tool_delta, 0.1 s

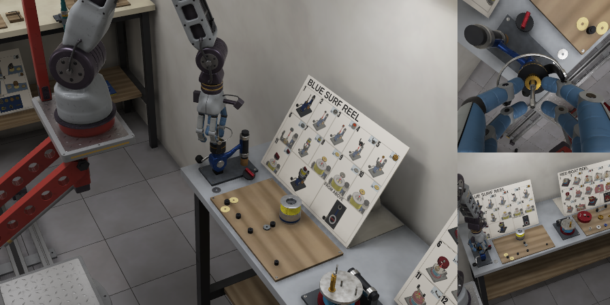R -37 980 1476, 0 100 0, -33 0 -94, 21, tips 18 -20 146, 18 18 145, -18 17 146, -18 -17 146. Base. Camera 1105, 1 58 82, 100 -1 0

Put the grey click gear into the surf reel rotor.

R502508500500500443504t500499501i500502501m500503501r500497501
